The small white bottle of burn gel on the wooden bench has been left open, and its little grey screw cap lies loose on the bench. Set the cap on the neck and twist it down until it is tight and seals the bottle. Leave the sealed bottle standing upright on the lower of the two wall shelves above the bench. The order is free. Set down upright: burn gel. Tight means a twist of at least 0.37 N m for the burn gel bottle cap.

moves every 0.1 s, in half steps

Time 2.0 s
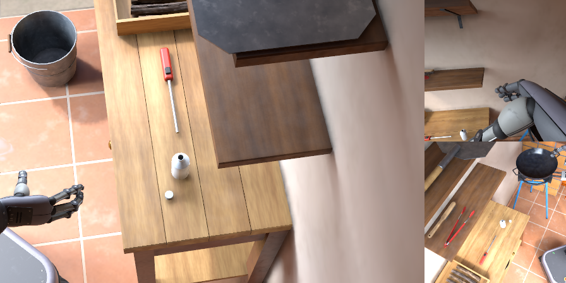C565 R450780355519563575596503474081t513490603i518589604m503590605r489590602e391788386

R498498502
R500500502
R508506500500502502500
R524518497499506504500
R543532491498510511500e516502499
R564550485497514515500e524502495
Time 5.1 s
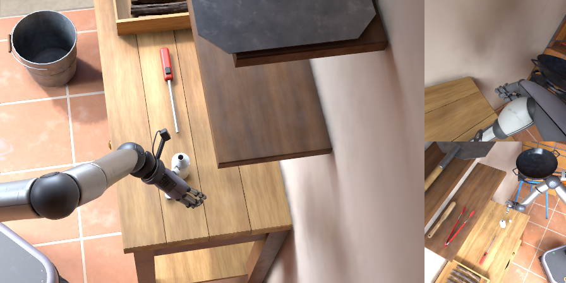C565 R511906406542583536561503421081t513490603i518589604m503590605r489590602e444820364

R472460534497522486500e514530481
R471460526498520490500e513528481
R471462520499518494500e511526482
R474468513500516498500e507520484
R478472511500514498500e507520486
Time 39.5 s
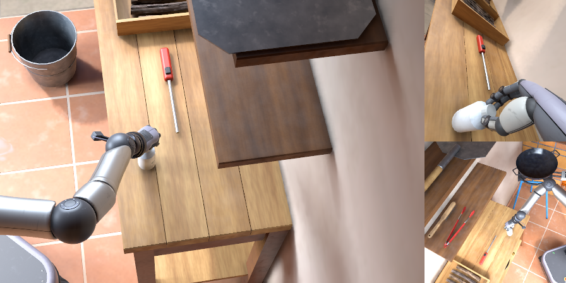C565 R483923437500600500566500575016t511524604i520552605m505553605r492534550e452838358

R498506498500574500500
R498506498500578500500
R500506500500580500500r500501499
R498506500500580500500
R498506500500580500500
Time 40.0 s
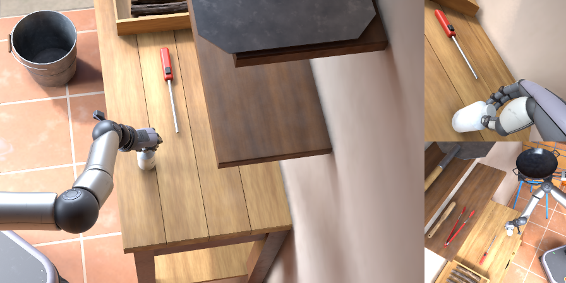C565 R483923437500600501594500534016t511524604i520552605m505553605r492535548e453839365

R498506498500580500500
R498506498498580500500
R498506498498580500500e499506566
R498504500498580500500
R496504499498580500500
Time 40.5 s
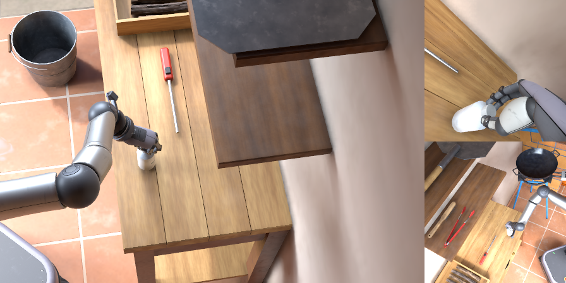C565 R483923437500600501598500481016t511524604i520552605m505553605r492536547e452838377

R496504499498580500500
R496506499500580500500
R496506501500580500500
R496504501500580500500t504516495r500501499
R496504501498580500500
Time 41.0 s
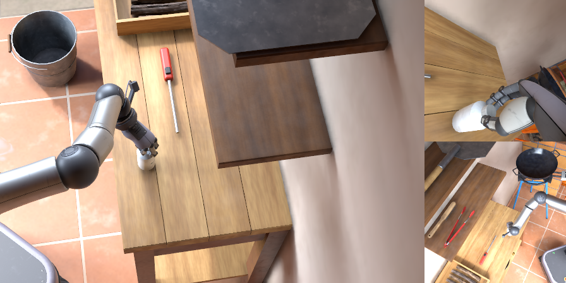C565 R483923437500600501574500433016t512524604i520552605m505553605r492536547e451841389

R496504501498578500500
R496504501500578502500
R496504501500580502500
R496504501500580502500
R496504501500578500500
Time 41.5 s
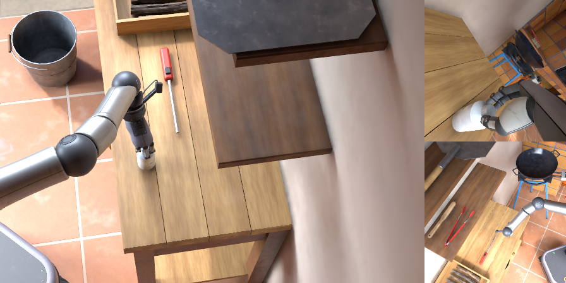C565 R483923437500600501530501404016t512524604i520552605m505553605r492537547e449846397

R496504501500568500500
R498504500500556500500
R498504498500538500500
hold
hold
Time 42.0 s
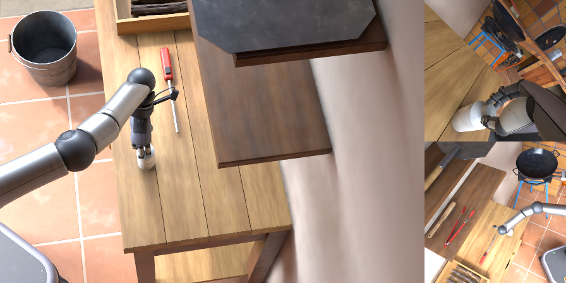C565 R483923437500600501495501400016t512524604i520552605m505553605r492537547e447851401

hold
hold
R496500501
R498498500t503512497i498493498m500495498
Rt501504499i499498499m500498499
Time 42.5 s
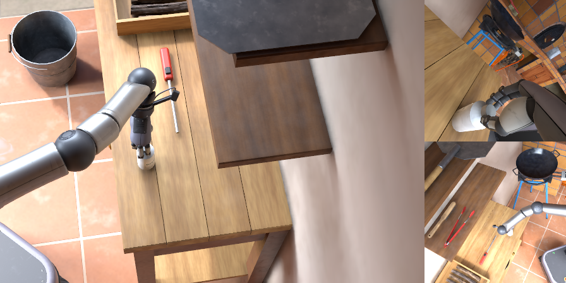C565 R483923437500600500494500400016t512524604i520552605m505553605r492537547e447851402

Rt500499500i500501500m500501500
Rt500498500i500502500m500502500
Rt500497500i500503500m500503500
Rt500496500i500504500m500504500
Rt500496500i500506500m500505500r500499504
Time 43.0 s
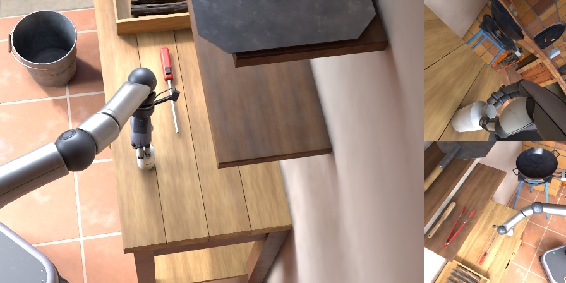C565 R483923437500600500494500400024t512520604i520556606m505557605r492537547e447851402

Rt500498500r500497505
Rr500498506
Rr500499505
Rt500496500i500504500m500504500r500500504
R498488500t501488500i500512499m501512500
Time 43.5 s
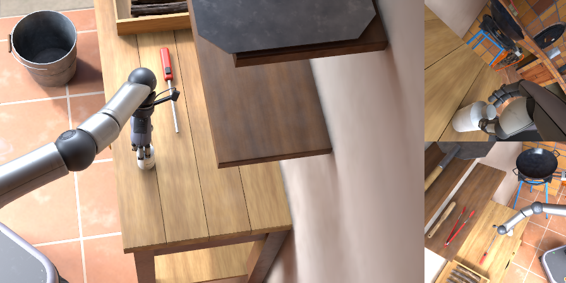C565 R483923437500600500494500400032t512517604i520562606m505562605r492534554e447851402

R496476499t501480500i500520499m501520500
R496460499t501475499i500524499m500525500
R496450499t500480498i500518499m500519500
R498446500
R498450500500494500500t500496499i500504499
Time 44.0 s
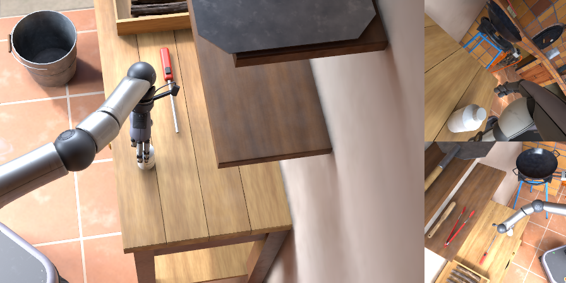C565 R483915437500600501494501400081t513490603i520588604m505589605r492534555e448847400

R498462500500472500500
R498478498500442500500
R498490498500408500500
R498496498500382500500
R496496499500368500500
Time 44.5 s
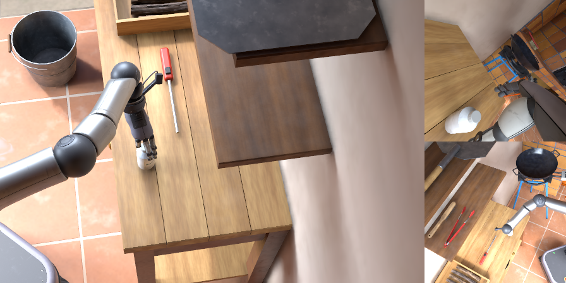C565 R483912437500600501543501410081t513490603i520589604m505589605r492534555e449840394

R496498499500362500500
R494498501500358498500
R494498501500358498500e512488389
R492498502500356498500
R492498502500360500500
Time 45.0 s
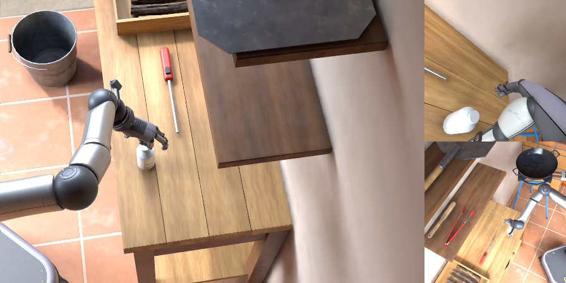C565 R483912437500600501599500485081t513490603i520589604m505589605r492534555e452835374

R494498501500376498500
R494498501500400498500e498530411
R496498503500434498500
hold
hold
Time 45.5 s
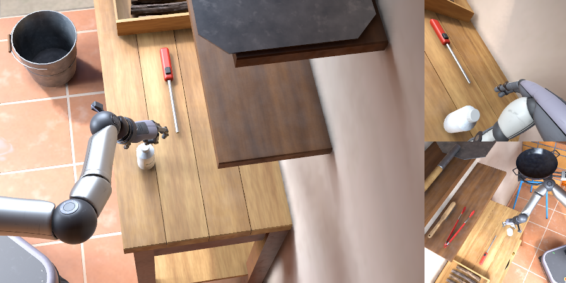C565 R483911437500600500592500539081t513490603i520589604m505589605r492534555e452839358

R498498500
hold
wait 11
Rt501501501i499499501
Rt518512503i500506498m500504500r500499503
Rt543537496i501519490m500513497r499501519
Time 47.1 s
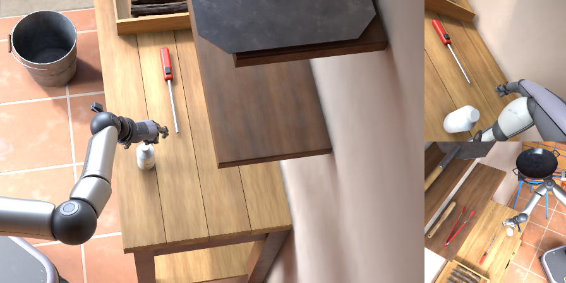C565 R483911437500600500592500539081t516491604i520590604m505590605r492534556e452839357

Rt550562480i502525483m499525493r497529543
Rt529576464i502523482m498533484r494573535
Rt497568462i501515486m498523487r495583511
Ri501508492m499511491
Rt482521488m500504496
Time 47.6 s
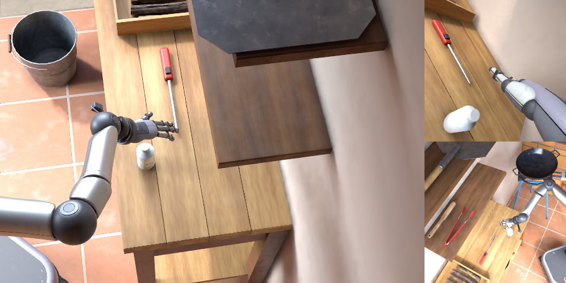C565 R483911437500600500592500539028t557580566i522616587m504624591r486611591e452839357

Ri500503496m500505495r500508493
R498500500502498498500r499505495
R498504502505496493500r499504496
R499510506508492488500
R500516508513486481500
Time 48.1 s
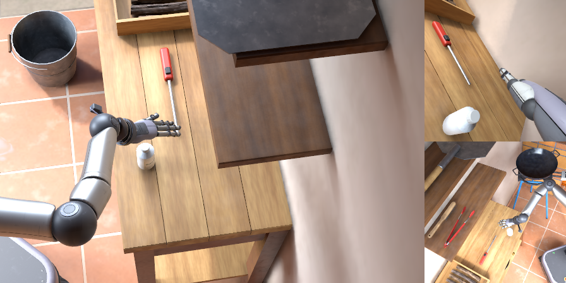C565 R483912437503600502591496541023t547587563i522617586m504629586r485621582e452840357

R502522510518482476500
R500524512521478471500
R501526514522478469500
R501528514522476469500
R501530514522478469500
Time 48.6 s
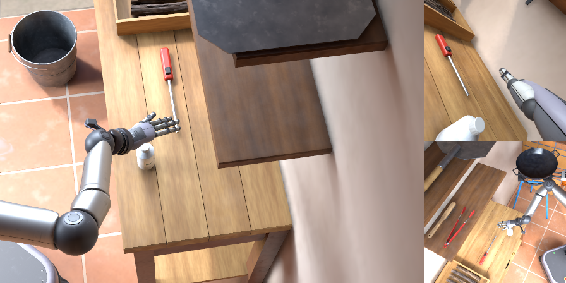C565 R484917440520597517582474551023t547587563i522617586m504629586r485621582e452846353

R500532512521478471500
R502536512521478471500
R502542510519480474500
R500546510518482476500
R498546509513486483500
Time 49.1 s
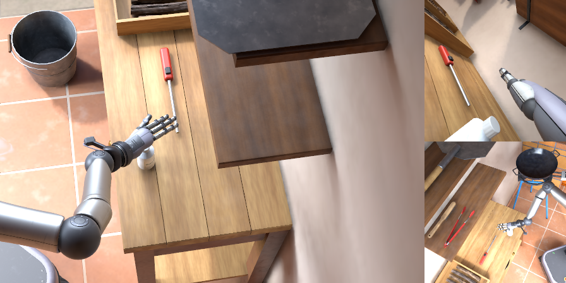C565 R486924443534588533568453556023t547587563i522617586m504629586r485621582e453853354

R497542507510490488500
R497528505
hold
hold
hold
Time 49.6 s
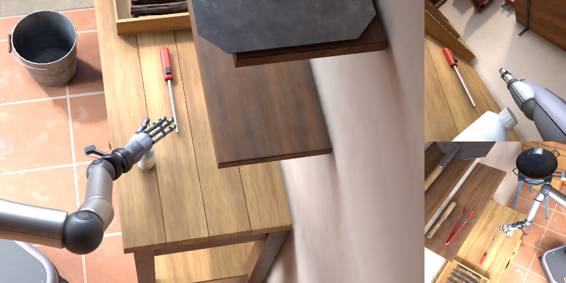C565 R485930444537585538563447557023t547587563i522617586m504629586r485621582e454856357

hold
R502510500
R504522499498498498500
R504530499
R500532500
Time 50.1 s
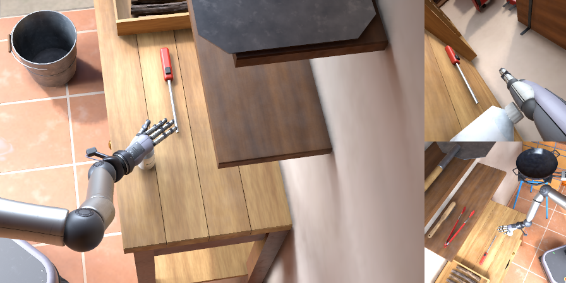C565 R486933443537585538562447558023t547587563i522617586m504629586r485621582e454856359

R500528500500500500500
R498524500
R500520500
R500518498
R500516498
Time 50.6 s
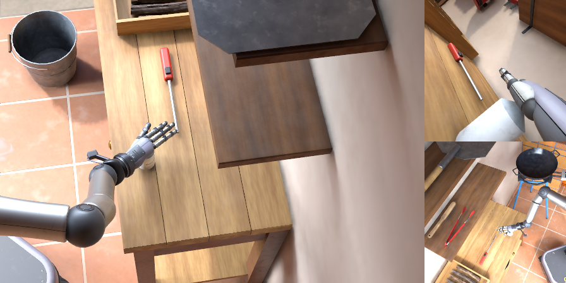C565 R486937443537584538562446558023t547587563i522617586m504629586r485621582e454858362

R500518498
hold
hold
Rt500500499
hold
Rt499500499
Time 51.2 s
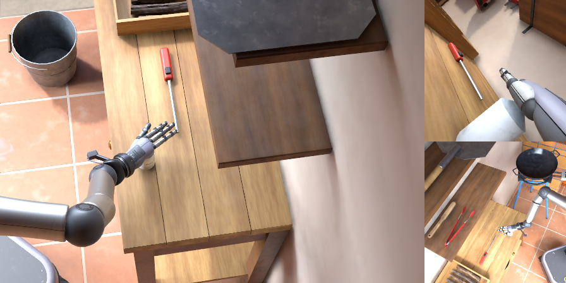C565 R486937443537585538562447558023t547587562i522617586m504629586r485621582e454858362

hold
R502518498500502500500
R503522495500514500500t499501501
R507528495500528500500
R509532492500540500500t500500501
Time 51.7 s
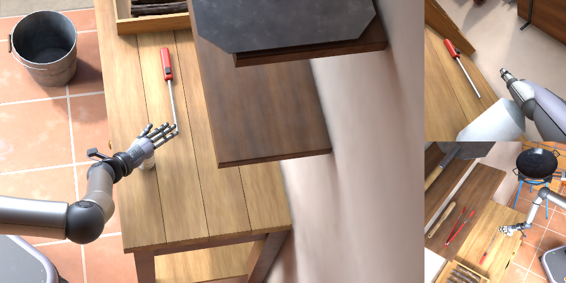C565 R487937443541584535566446552023t546588562i522617586m504629586r485621582e455858364

R510536490500548502500t501500500e501524547
R510538488500552502500e499530555
R510540488498554502500i501503497e497534558
R509540486498554500500
R509540486498554500500t501500500
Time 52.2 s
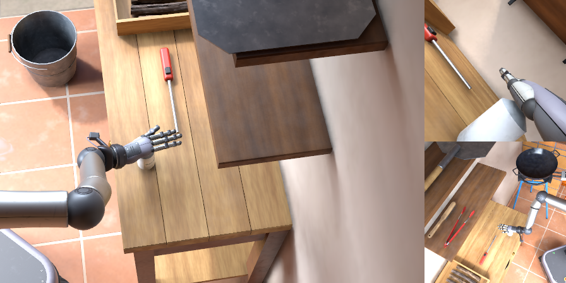C565 R489937441550585520580447527024t547587562i522619583m504629586r485621582e455861372

R509540484500556500500i500502497
R509540484500556500500i500502497
R509540484500556500500t499500500
R507540482498556500500
R507544482498556498500
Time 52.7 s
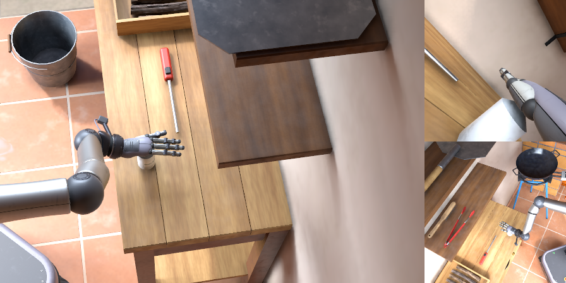C565 R490938439553585501585447496024t547587562i522619583m504629586r485621582e453864382

R506546480498556498500
R504546481500556498500
R504546481500556498500
R503540483498554498500
R501532484498550498500
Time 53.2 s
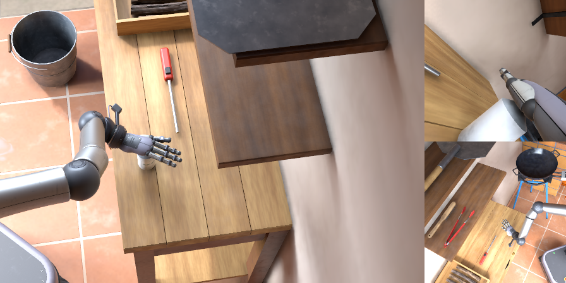C565 R490938436549585483579448466024t547587562i522619583m504629586r485621582e451868391

R498522488497540496500
R496512491497530496500
R497500495497520496500e493514514
R498490498
R498480500
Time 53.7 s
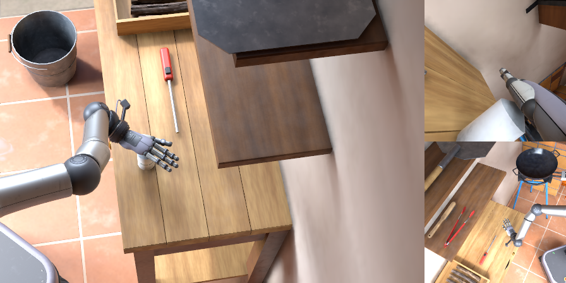C565 R490937435545585474572448454025t547587562i522619583m504629586r485621582e449870395

R498472500i500502498
R496474501i500502497
Ri500502498
Ri500502497
Ri500502498
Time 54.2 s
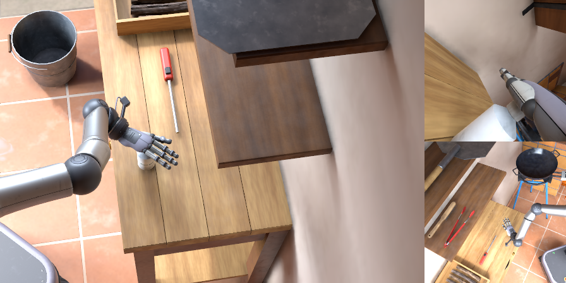C565 R490934435546585473571447454025t547587562i522621581m504629586r485621582e449868394

hold
Ri500499501
R498496500500498500500i500499501
R498488502500486500500
R501480504500474500500
R499482506500462500500
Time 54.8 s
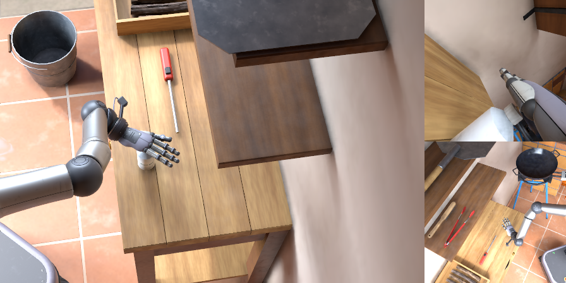C565 R490932436548585477575447460025t547587562i522621581m504629586r485621582e450866393

R498488509500456500500
R498494509500454500500
R496498509500452500500
R496498509500452500500
R494500509500452500500
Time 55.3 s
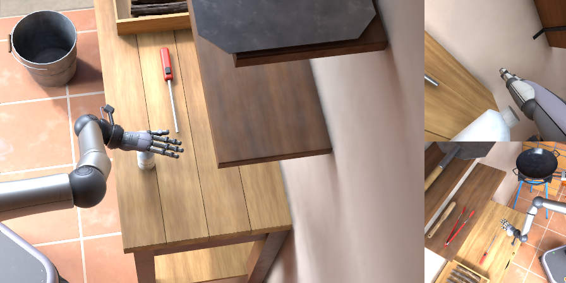C565 R490931438553585493583447486025t547587562i522621581m504629586r485621582e453862385

R494498509500452500500e509490451
R494498509500452500500
R494498509500452500500
R493498507502452500500
R493500507502452500500
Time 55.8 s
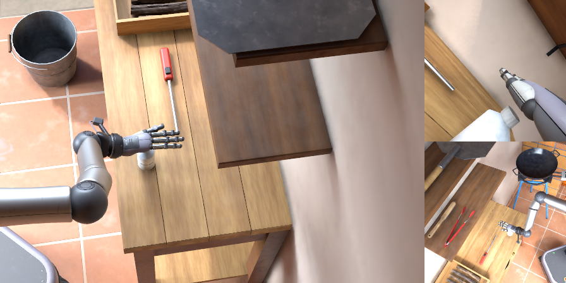C565 R489931440552585511583447514025t547587562i522621581m504629586r485621582e455859375

R491500508500452500500
R491498508500452500500
R491498508500452500500
R491498506500452500500
R489498506500450500500
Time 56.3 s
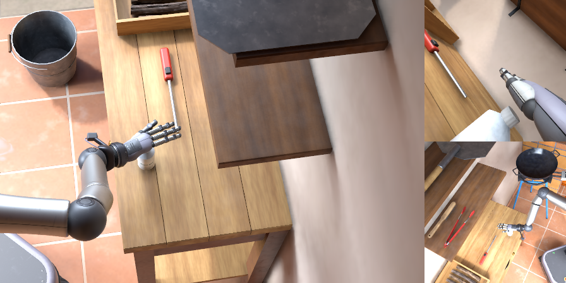C565 R488931442546585527574447540025t547587562i522621581m504629586r485621582e455857365

R489498506500450500500
R489500504500454500500
R492500502500468500500e493506463
hold
R498498500500492502500
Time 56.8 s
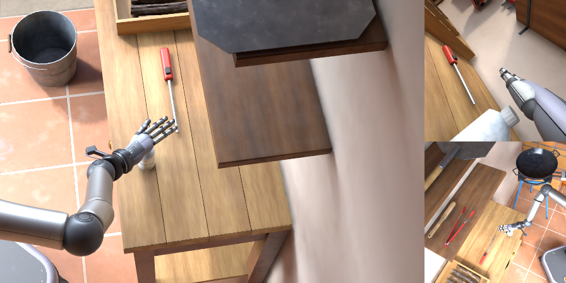C565 R486931443538585537563447557025t547587562i522621581m504629586r485621582e454857357

R498498500
hold
hold
R498506500
R498516500
R498524502
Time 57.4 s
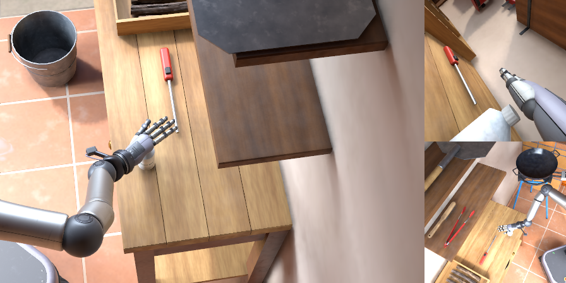C565 R486932443537585538563447557025t547587562i522621581m504629586r485621582e453858356

R498528502
R498526500
R498524500
R500520498
R500518498500500498500
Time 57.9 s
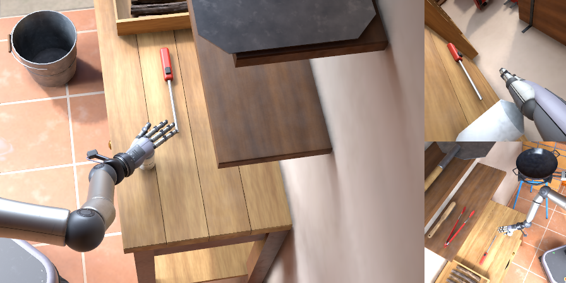C565 R486937443537585538563447557025t547587562i522621581m504629586r485621582e454859360

R500516498
R500516498
R500516498
hold
R500516498
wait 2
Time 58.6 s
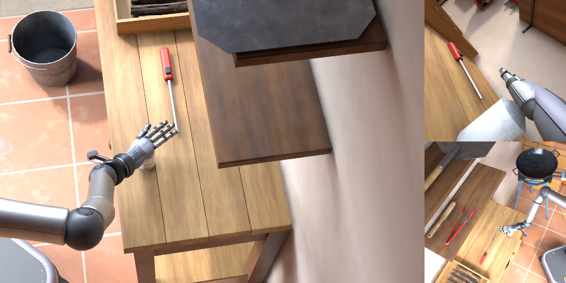C565 R486937443537585538562447557025t547587562i522621581m504629586r485621582e454860361

R504522497500514500500
R505528495500528500500
R509534492500540500500
R508538490500548502500
R510540488500552502500
